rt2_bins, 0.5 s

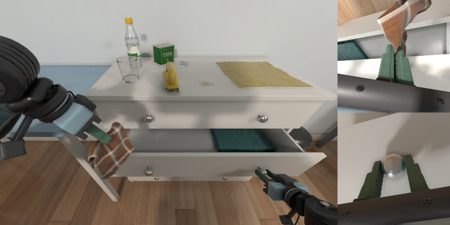R 509 -396 570, 83 1 -56, -1 100 0, 34. L 472 166 848, 20 -31 -93, 54 82 -17, 3. Base. Head 0 40. Camera 262 0 1107, 77 0 -64, 0 -100 0

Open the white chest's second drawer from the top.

0 116 127 128 128 128 128 255 128 128 128 128 128 128 255 128 128 128 128 128
